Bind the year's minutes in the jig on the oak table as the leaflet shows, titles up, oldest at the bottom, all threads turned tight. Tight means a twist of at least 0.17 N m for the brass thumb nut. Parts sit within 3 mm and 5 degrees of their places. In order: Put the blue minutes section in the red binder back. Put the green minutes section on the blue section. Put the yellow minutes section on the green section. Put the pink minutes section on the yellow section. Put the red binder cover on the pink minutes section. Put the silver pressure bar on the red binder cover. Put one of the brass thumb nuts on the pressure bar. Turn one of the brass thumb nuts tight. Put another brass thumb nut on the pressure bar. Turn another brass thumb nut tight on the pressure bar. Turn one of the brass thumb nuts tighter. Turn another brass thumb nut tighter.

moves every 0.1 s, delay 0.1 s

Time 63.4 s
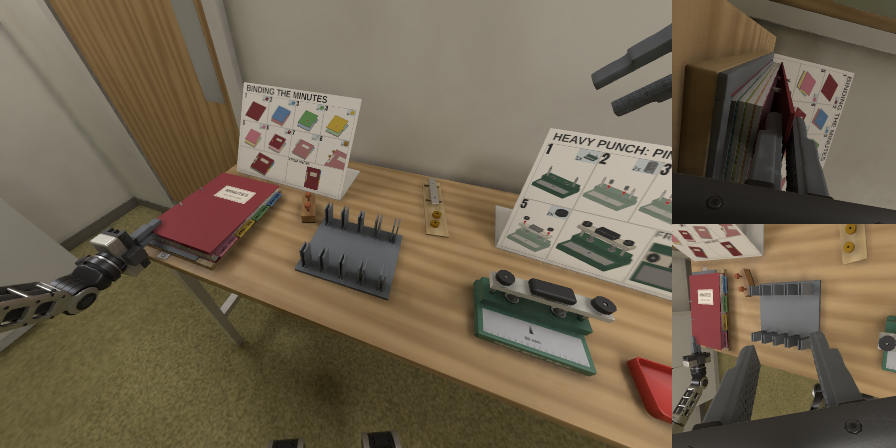C545 R582525326454577544583555490041e628524246 L384608360526505596501400504006e380551261

R549540505500508503500 L498497494
R550539503500508503500 L495499488
R551537497501510501500e499531480 L493500483
R553535491501511498500e497533480 L493500480
R554532486500511497500 L492497477
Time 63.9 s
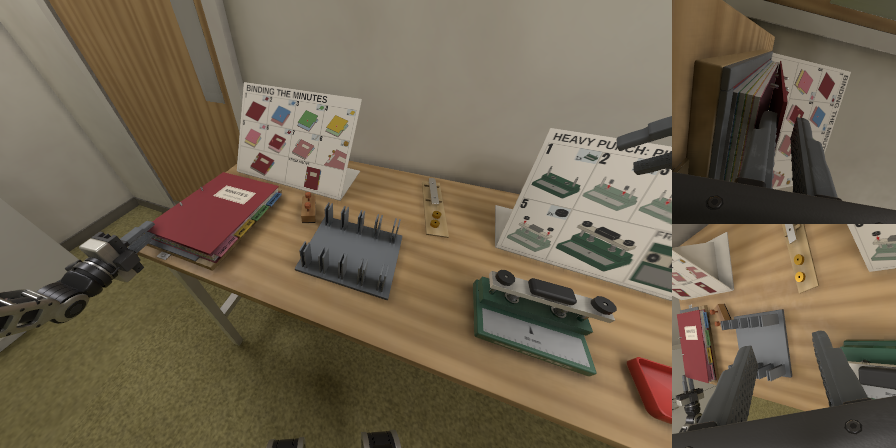C545 R609545326459575552578558478045e628540235 L382607354526504596501400504013e377549256

R553529483499511496500 L491491476501500500508
R546524484500510496500 L495474478502501500500
R537520487500509497500e496514488 L501458480504501499508
R527514491500506498500e497510493 L507446479508502498500
R518509494500504499500e498507496 L511441476512504497507
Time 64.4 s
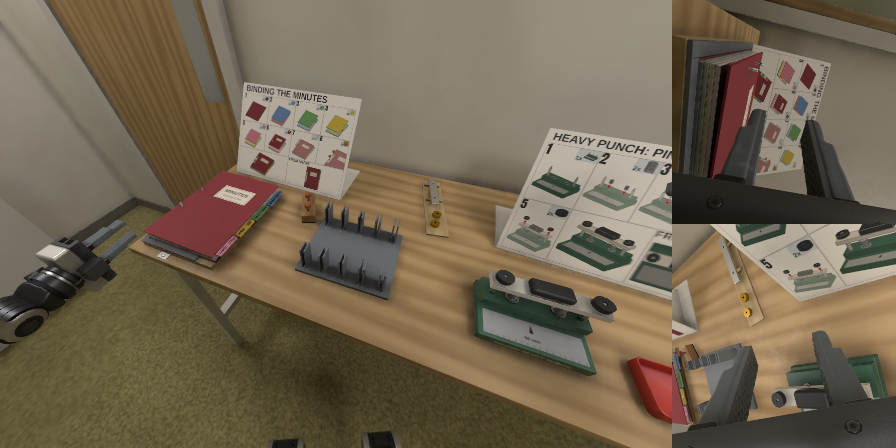C545 R631557319472577558576554465045e626549227 L381591342527498596500400498029e370539241

R511506496500503499500 L513439475514505497500
R507504497 L514439475513505497506
R504502499 L514438475513505497500
L513439474513504497507
R500500500 L513439474514504496500e504491465
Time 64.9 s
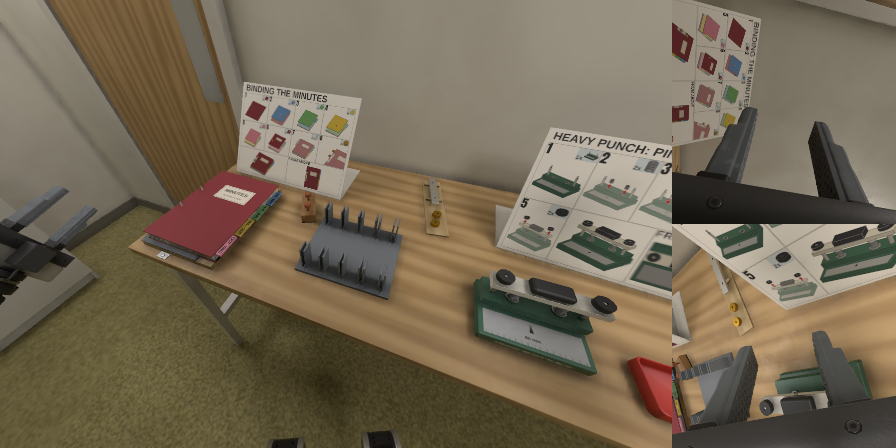C545 R635559318474577558576554463045e625550226 L388558329533474591494403475049e369530220

L513440474513504496507e506494466
L514440474513505497500e507494468
L513439473513505497506e508495472
L513441473513504497500e509497474
L513443474513504497505e509499475
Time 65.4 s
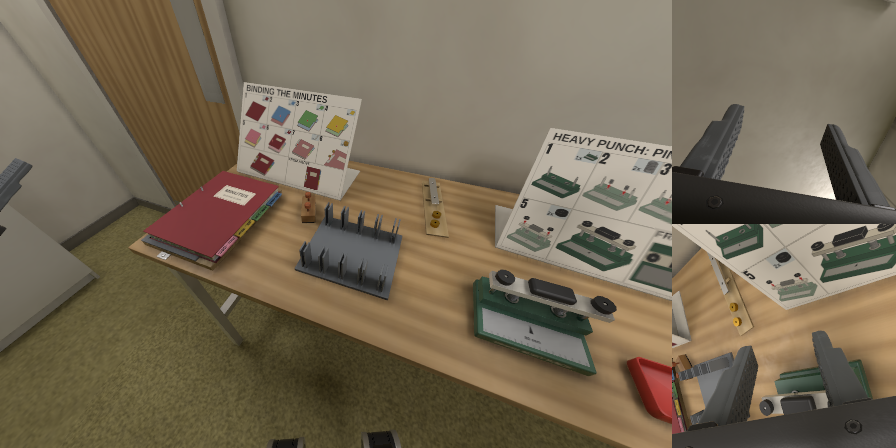C545 R635560318474577558576554463045e625550226 L395526314537452579485413454062e373527203

L511449477511504497500
L509458481509503498500
L506469486507502498500
L504479490505501499500
L503487494504501499500
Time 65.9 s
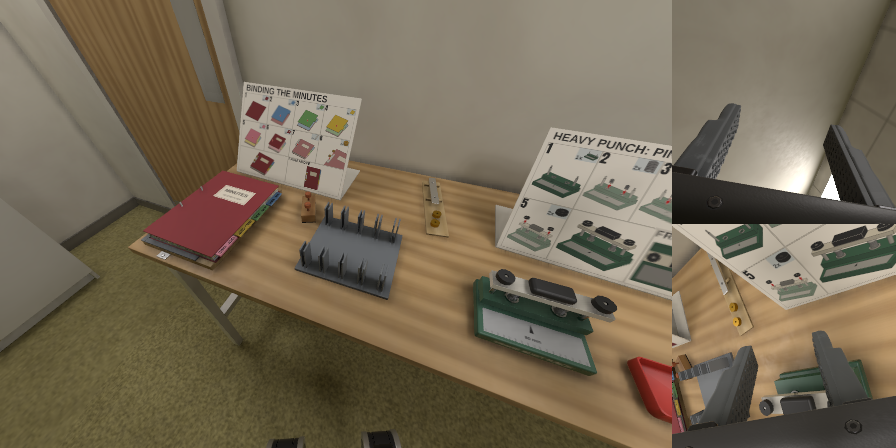C545 R635559318474577558576554463045e625550226 L399505305539439569480421442067e377527196

L502491496503501499503
hold
L500499499500500500500
L500500500
hold
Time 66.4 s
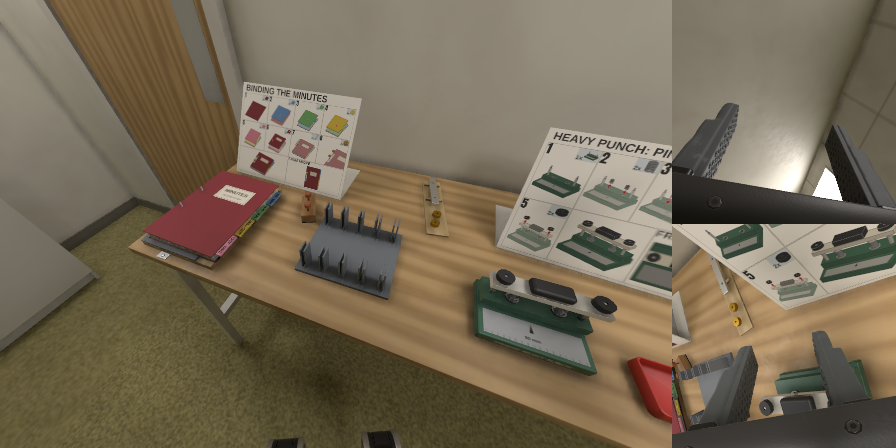C545 R635559318474577558576554463045e625550226 L400503304539438568479422441070e377527195

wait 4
B498500505
B494500514
B490500524
R499500500 L499500498 B486500534
B483499543
